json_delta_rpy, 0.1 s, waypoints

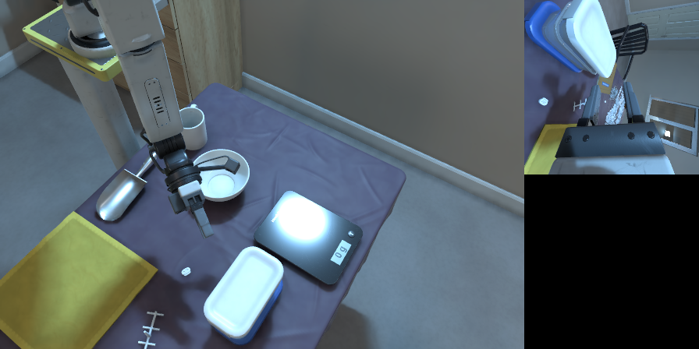R 542 -206 892, 79 -45 -42, 37 -21 91, 33. Camera 806 -425 1557, -31 48 -82, 84 55 1

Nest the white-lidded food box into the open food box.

{"done": true}
